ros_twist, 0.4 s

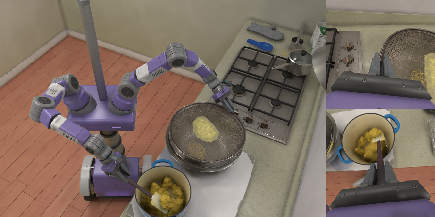R 534 183 240, 22 51 -83, 92 -39 0, 25. L 91 731 201, 60 56 -57, 68 -74 0, 11. Camera 1221 347 1462, -67 0 -74, 0 100 0

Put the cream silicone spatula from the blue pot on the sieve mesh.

right_twist: {linear: {x: -0.006, y: 0.002, z: 0.009}, angular: {x: 0.11, y: -0.05, z: 0.01}}
right_gripper: {position: 0.000}
left_twist: {linear: {x: 0.000, y: 0.000, z: 0.000}, angular: {x: 0.00, y: 0.00, z: 0.00}}
left_gripper: {position: 0.008}
